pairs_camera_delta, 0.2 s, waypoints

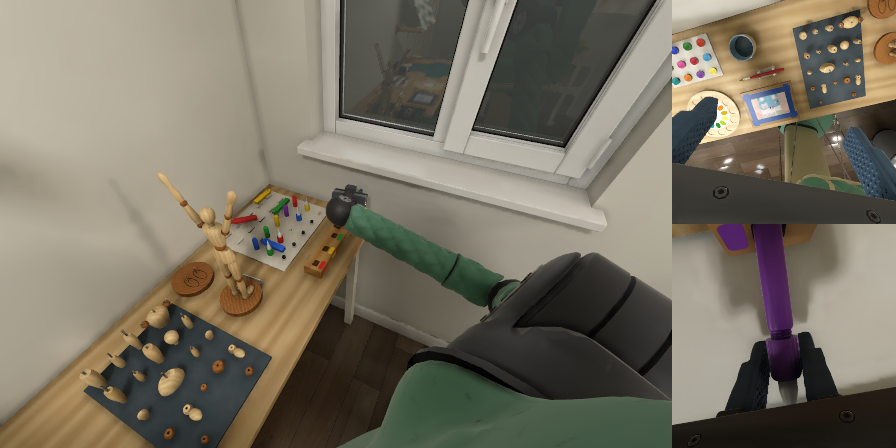R 70 -117 1014, 28 -37 89, -96 -20 21, 26. L -548 -23 167, 0 72 69, 80 -41 43, 110. Base. Head -37 43. Camera 1512, 0 -72 -69

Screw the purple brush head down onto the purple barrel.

R: position x=-1 y=-10 z=+11 rotation rx=+0.0 ry=+0.3 rz=+0.3 grip=-1 | L: position x=+1 y=-1 z=+0 rotation rx=+0.0 ry=-0.1 rz=+0.0 | base forward=+0 left=+0 turn_left=+0.0
